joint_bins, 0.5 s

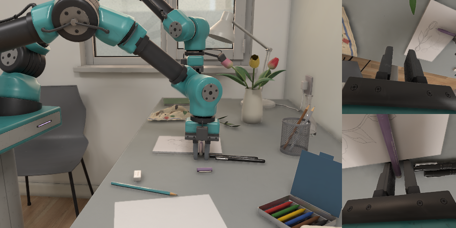R joints -19 73 64 -23 53 -63, 755 13 12, -2 0 -100, 99 14 -2, 20. L joints -6 43 91 -26 51 39, 691 243 178, 1 0 -100, 28 -96 0, 24. Camera 887 -844 353, -24 94 -25, 97 25 -1

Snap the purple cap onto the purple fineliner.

128 128 128 128 128 128 0 128 128 128 128 128 128 66
